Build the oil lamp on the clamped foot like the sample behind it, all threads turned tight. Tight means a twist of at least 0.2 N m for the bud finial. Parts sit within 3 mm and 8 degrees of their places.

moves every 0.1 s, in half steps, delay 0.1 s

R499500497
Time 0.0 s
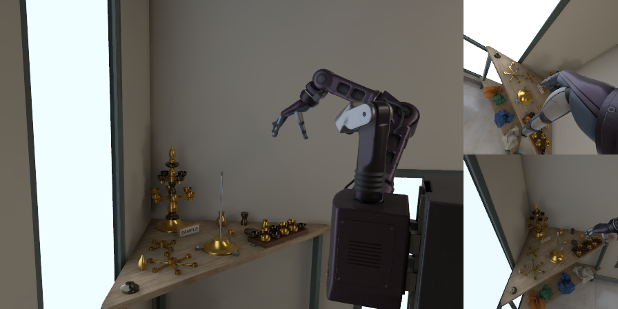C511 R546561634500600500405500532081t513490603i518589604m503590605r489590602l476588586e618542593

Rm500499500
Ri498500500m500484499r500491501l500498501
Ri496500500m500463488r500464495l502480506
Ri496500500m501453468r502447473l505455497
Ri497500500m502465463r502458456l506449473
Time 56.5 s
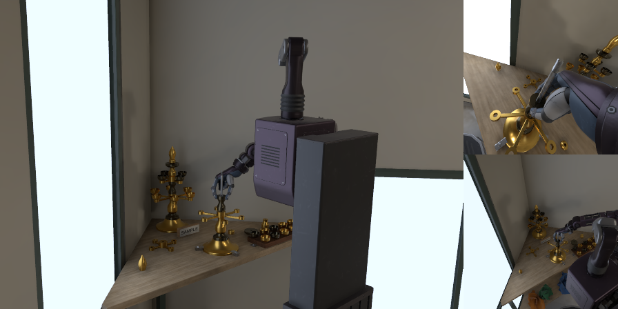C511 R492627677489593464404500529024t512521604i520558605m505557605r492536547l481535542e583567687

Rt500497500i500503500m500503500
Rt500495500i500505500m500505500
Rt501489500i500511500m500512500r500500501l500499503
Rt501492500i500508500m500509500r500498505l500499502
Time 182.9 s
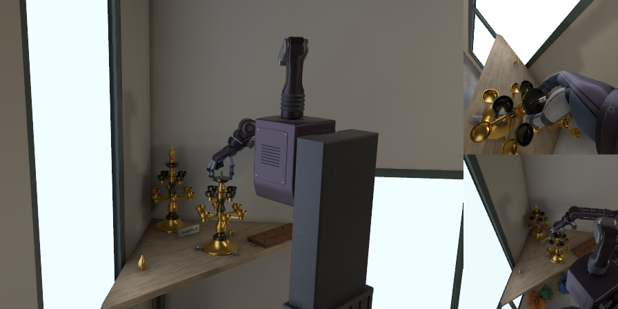C511 R492607677500600501403500477052t511506605i520571606m505570605r491536547l482535543e580570687

Rt501491500i500509500m500511500r500500503l500498502
Rt501493500i500507500m500508500r500499503l501498503
Rt501497500r500498506l500499504
R499484497r500500503
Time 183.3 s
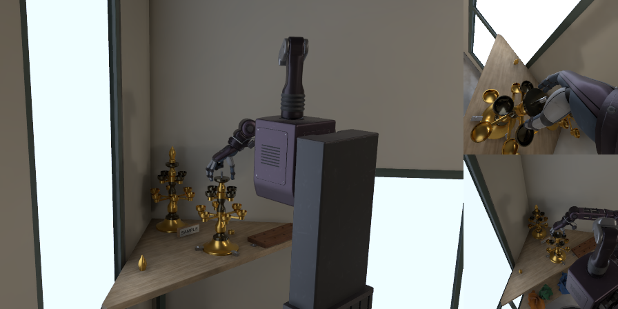C511 R492607677500600501403500477069t512498605i520580606m505580606r491535550l482533545e580570687

R499458497r500500503l500500502
R502452510t500511500i500490500m500489500r500500503l501499503
R506472533t500511500r500499503
R510504558t500511500i500490500m500488500
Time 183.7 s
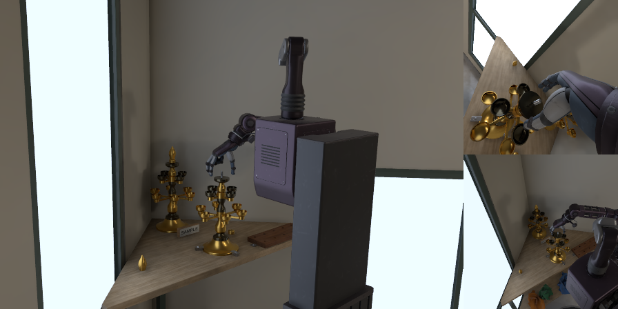C511 R493600679500600501403500477053t512506605i520572606m505572606r491534555l482532549e580568688

R514532581t500503500i500497500m500495500
R517554589t500503500i500496500m500496500
R520570588t500503500i500496500
R520584571e504526495
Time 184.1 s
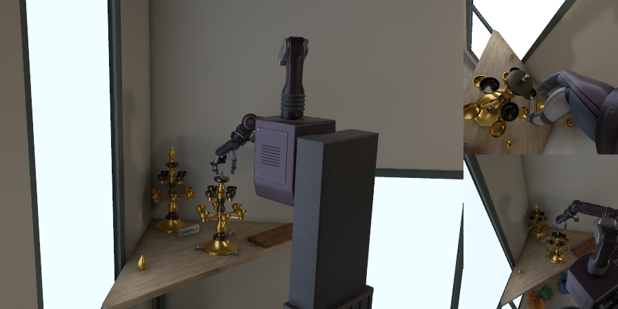C511 R496610696500600500403500477042t512511605i520567606m505566606r491534555l482532550e582571687

R520596551i499498499m500498499e505530493
R519606538t501508499i499495499m500495499r500500499l500501499e501536492
R520610530t500501500i500500499m500499500r501500500l500501500e497538492
R520610525500502500500i500501500m500501500r501500500
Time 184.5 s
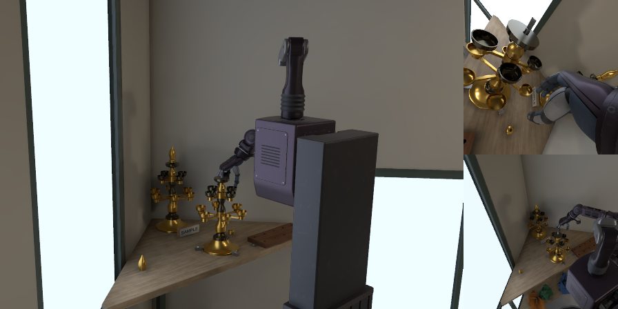C511 R499627705500600500403500477034t513516604i520563605m505562605r491534555l482533549e581578686

R519610523r500500501l500500501
R519608523t500499500
R517602522
R516590519
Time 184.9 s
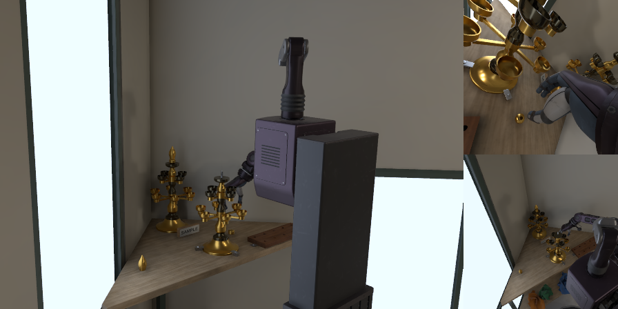C511 R503649710500600500402500478038t513514605i520564605m505564605r492534556l482533550e578587683

R512574514
R506548507
R502522501
hold
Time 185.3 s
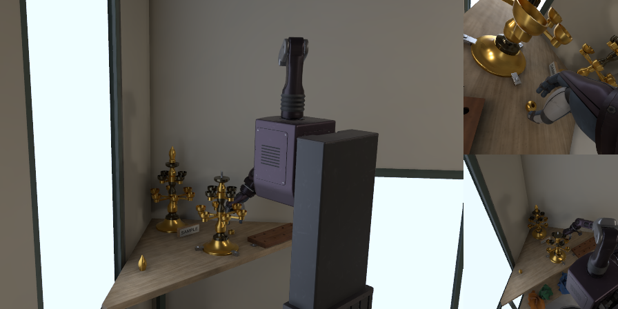C511 R505662713500600500402500478038t513514605i520565605m505564605r492534556l482533550e574593681

hold
hold
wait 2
R498498499
hold
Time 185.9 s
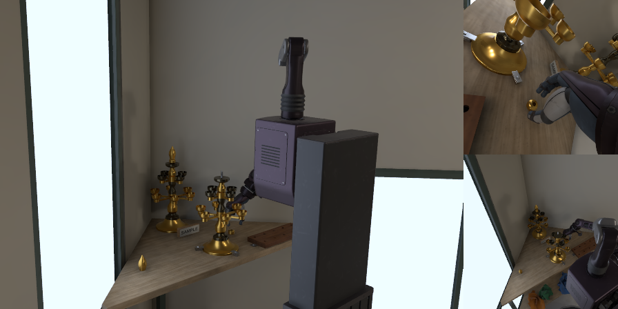C511 R505662713500600500402500478038t513514605i520565605m505564605r492534556l482533550e574593681

hold
hold
R490518502
R482538506
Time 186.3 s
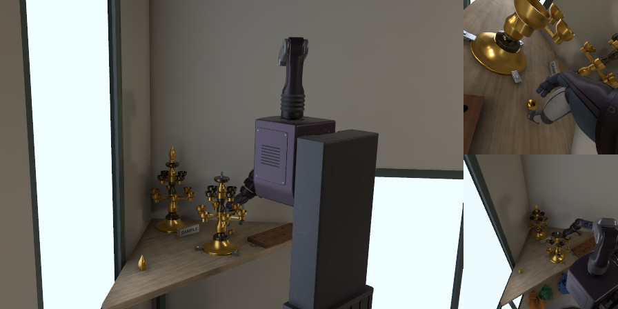C511 R504664713500600500402500478038t513514605i520565605m505564605r492534556l482533550e573594681

R482546506
R490536502t500506500i500495500m500495500
R498520499t500513500i500489500m500489500
R501510498i500489500m500488500
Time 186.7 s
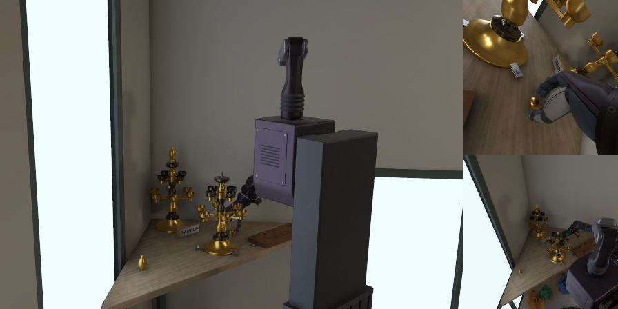C511 R502671714500600500402500478028t513519605i520560605m505560605r492534556l482533550e566598679

Rt500506500i500494500m500494500
Rt500503498i500500499m500500499r500500499l500500499
Rt501509497i499499499m500499498r500500497l500500498
Rt501511496i499497499m500497498l501500498
Rr500500497l501500498
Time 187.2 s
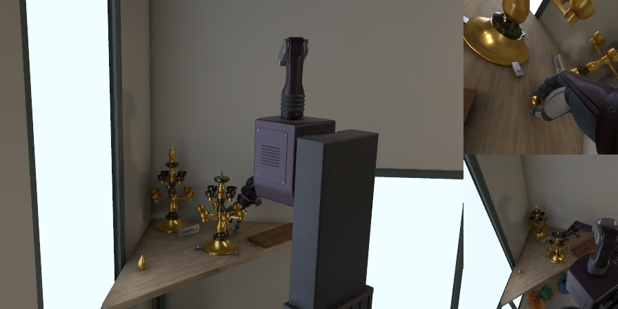C511 R503671714500600500402500478020t513524604i520557605m506557605r492534554l482533549e565598679

Ri499494499m500494499l501501498
Rr500500498
R501480498t500509498r500500498l500500498
R501448498r500500498l500500498e530468517
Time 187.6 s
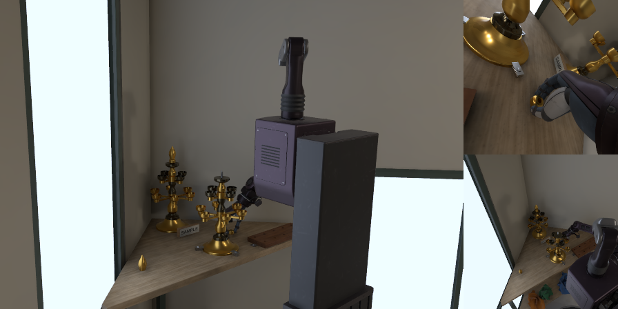C511 R502671714500600500402500478019t513524604i519556605m506556605r492534552l483534547e566598679

R502414496e544450525
R500392496r500500498l500500498e548442524
R498384490e544442520
R494380482e541442517
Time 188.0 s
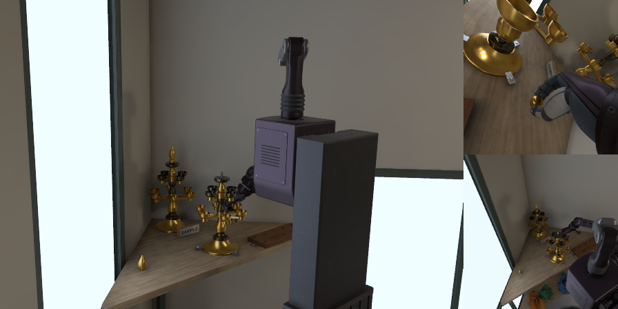C511 R503654714500600501402500478019t513524604i519556605m506556605r492534549l482534544e575587684

R490382472m499495498r500501499l500501499e533446514
R487388462e528450511
R484390455
R482392449
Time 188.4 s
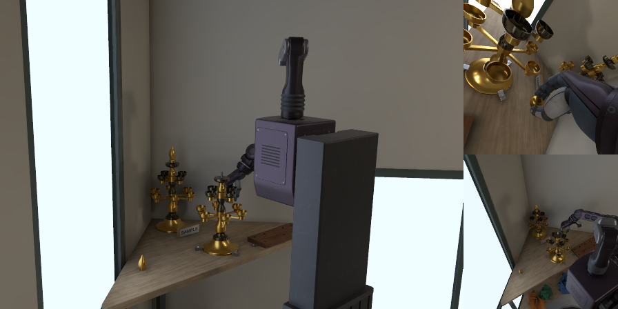C511 R500629708500600501402500478019t513524604i519556605m505555605r492534548l482535543e581577686

R479394446r499501499
R479398441
R481404431
R480412423
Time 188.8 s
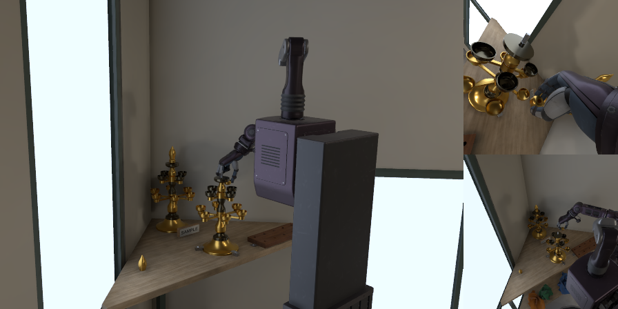C511 R497612698500600501402500478019t513524604i519556605m505555605r491535547l482535543e582570687

R481422414500498500500
R484434413
R486452423e490476504
R490474440
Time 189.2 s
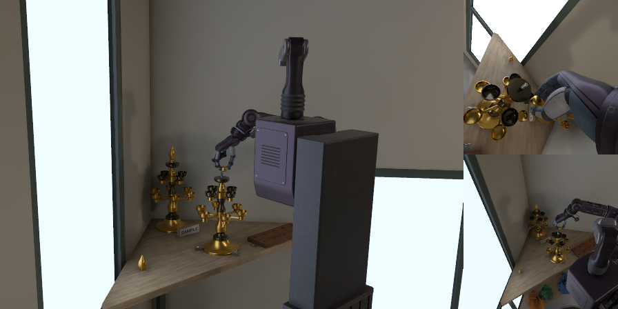C511 R494597683500600501403500477019t513524604i519556605m505555605r491535547l482535543e580565688

R493492460
R497498481
hold
hold
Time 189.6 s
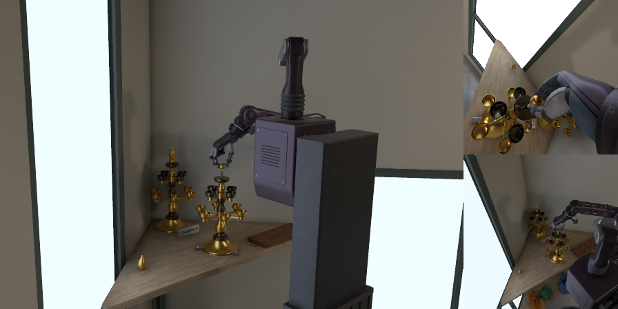C511 R493595676500600501403500477019t513524604i519556605m505555605r491535547l482535543e579564688

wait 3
R500500496
hold
R499500497
R499500497
hold
hold
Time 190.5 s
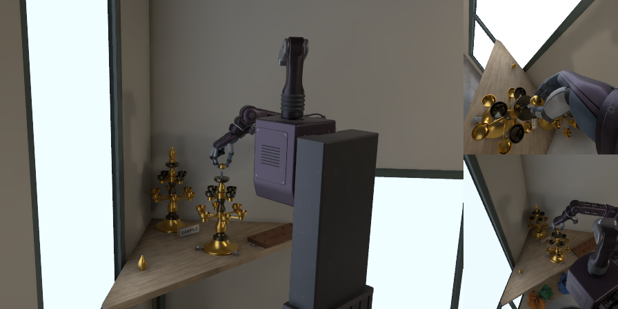C511 R493595676500600501403500477019t513524604i519556605m505555605r491535547l482535543e579564688

R498506499
R497514501
R497518501
R499514497
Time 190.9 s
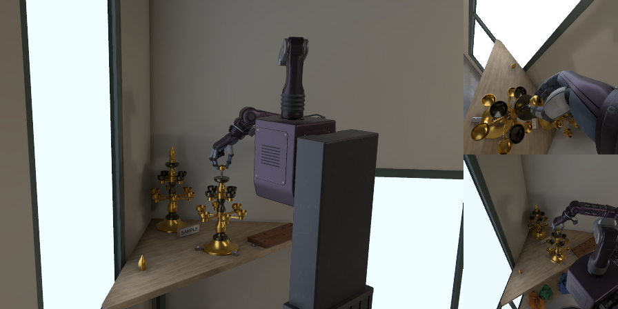C511 R492598677500600501403500477019t513524604i519556605m505555605r491535547l482535543e579565688

R499508497t499509498r500501499
hold
hold
hold
